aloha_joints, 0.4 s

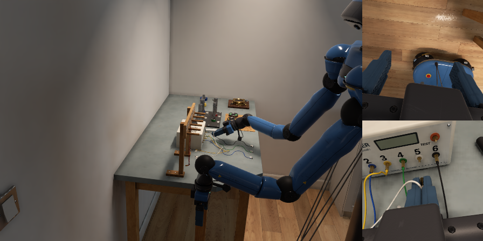R joints 41 23 66 51 -53 -64, 647 -522 47, 86 7 -51, 9 -100 0, 5. L joints 8 25 85 0 -110 -8, 571 285 57, 0 0 -100, 0 -100 0, 94. Torso joints 657. Base. Camera 409 1351 888, 22 -90 -37, -97 -25 3
[0.140, 0.430, 1.492, 0.000, -1.922, -0.140, 1.00, 0.711, 0.408, 1.151, 0.885, -0.919, -1.123, 0.05, 0.657, 0.000, 0.000, 0.000]

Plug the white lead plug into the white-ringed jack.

[0.141, 0.430, 1.492, 0.000, -1.922, -0.140, 1.00, 0.675, 0.468, 1.046, 0.898, -0.863, -1.141, 0.00, 0.657, 0.000, 0.000, 0.000]
